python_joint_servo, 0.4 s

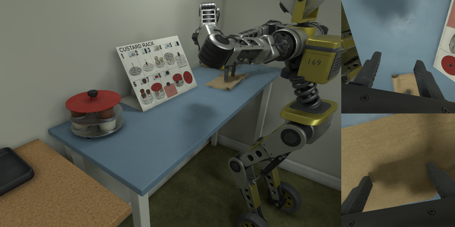R joints 90 26 -99 104 -92 81 68, 399 -57 28, -1 0 -100, 19 -98 0, 90. L joints 147 85 -120 131 -65 100 -46, 287 302 201, 5 -13 -99, 100 -8 6, 55. Torso joints 350. Base. Camera -348 1077 463, 66 -59 -46, -66 -75 0
right.servo_j([1.568, 0.446, -1.725, 1.820, -1.603, 1.422, 1.181])
right.gripper.move(0.090)
left.servo_j([2.566, 1.492, -2.086, 2.285, -1.139, 1.751, -0.807])
left.gripper.move(0.055)
torso.move(0.350)
base.move(0.000, 0.000, 0.000)

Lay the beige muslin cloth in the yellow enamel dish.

right.servo_j([1.559, 0.442, -1.731, 1.814, -1.613, 1.414, 1.180])
